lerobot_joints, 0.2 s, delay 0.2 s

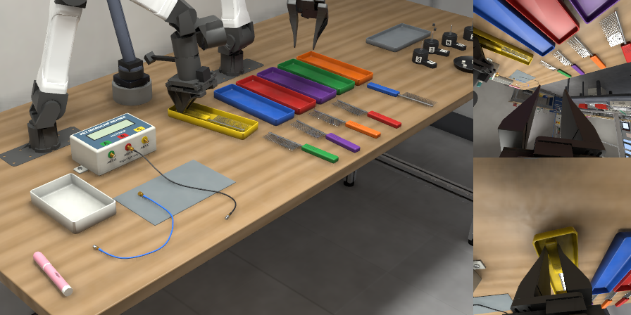R joints 68 16 109 48 94 56, 164 22 821, 11 10 -99, -21 98 7, 19. L joints -7 -11 107 65 53 -58, 339 260 972, 33 -57 -75, 85 52 -2, 42. Camera 1352 -1031 1606, -60 63 -50, 72 70 2
{"right_j1.pos": 67.9, "right_j2.pos": 16.0, "right_j3.pos": 108.6, "right_j4.pos": 47.7, "right_j5.pos": 93.8, "right_j6.pos": 56.0, "right_grip.pos": 26, "left_j1.pos": -7.0, "left_j2.pos": -11.2, "left_j3.pos": 107.0, "left_j4.pos": 65.2, "left_j5.pos": 52.7, "left_j6.pos": -58.4, "left_grip.pos": 56}

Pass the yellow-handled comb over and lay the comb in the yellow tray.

{"right_j1.pos": 67.9, "right_j2.pos": 16.7, "right_j3.pos": 108.6, "right_j4.pos": 47.7, "right_j5.pos": 93.8, "right_j6.pos": 56.0, "right_grip.pos": 46, "left_j1.pos": -7.0, "left_j2.pos": -11.2, "left_j3.pos": 107.0, "left_j4.pos": 65.2, "left_j5.pos": 52.7, "left_j6.pos": -58.4, "left_grip.pos": 56}
